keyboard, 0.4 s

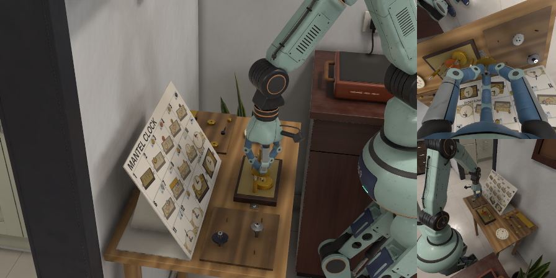R 139 860 1178, -1 100 -1, -85 -1 -53, 6, tips 0 -12 146, 10 5 146, -10 5 146. Base. Camera 1816, 0 55 83, 100 0 0

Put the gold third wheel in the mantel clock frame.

> a5 r2 w96 e15 x6
